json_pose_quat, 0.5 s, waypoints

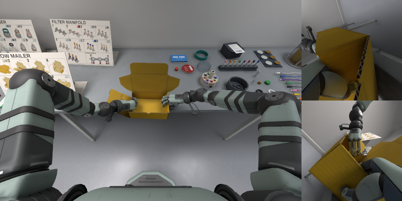R 525 -97 834, 6 39 -92, 14 91 39, 19, tips 13 29 103, 17 59 105, 4 62 104, -10 69 102. L 552 106 840, 81 -9 -58, 15 99 5, 0, tips 13 -34 105, 18 -44 105, 4 -43 105, -11 -40 102. Base. Head 0 55. Camera 127 -1 1466, 57 0 -82, 0 -100 0
{"right": {"position": [0.525, -0.097, 0.834], "rotation": [0.015, 0.075, 0.977, 0.201], "gripper": 0.019, "thumb": [0.013, 0.029, 0.103], "index": [0.017, 0.059, 0.105], "middle": [0.004, 0.062, 0.104], "ring": [-0.010, 0.069, 0.102]}, "left": {"position": [0.552, 0.106, 0.840], "rotation": [0.457, 0.077, 0.886, -0.010], "gripper": 0.000, "thumb": [0.013, -0.034, 0.105], "index": [0.018, -0.044, 0.105], "middle": [0.004, -0.043, 0.105], "ring": [-0.011, -0.040, 0.102]}, "base": [0.000, 0.000, 0.000], "head": [0.000, 0.960]}

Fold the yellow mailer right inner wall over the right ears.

{"right": {"position": [0.525, -0.095, 0.831], "rotation": [0.004, 0.075, 0.996, 0.045], "gripper": 0.004, "thumb": [0.016, 0.055, 0.091], "index": [0.017, 0.042, 0.100], "middle": [0.004, 0.056, 0.102], "ring": [-0.010, 0.062, 0.102]}, "left": {"position": [0.552, 0.105, 0.838], "rotation": [0.462, 0.076, 0.883, -0.012], "thumb": [0.014, -0.070, 0.083], "index": [0.015, -0.016, 0.087], "middle": [0.004, -0.037, 0.102], "ring": [-0.009, -0.033, 0.098]}, "head": [0.000, 0.958]}
